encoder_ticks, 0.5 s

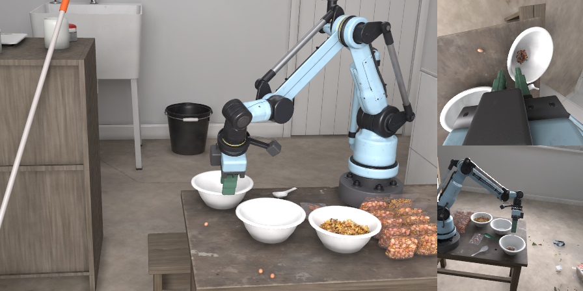R joints -27 30 127 -24 101 24, 379 95 86, 0 -44 -90, 0 -90 44, 23. Camera 564 1317 597, -12 -94 -32, -99 12 3
1746,2385,3489,1778,3203,2323,23

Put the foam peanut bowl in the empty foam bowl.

1759,2409,3539,1775,3197,2311,23
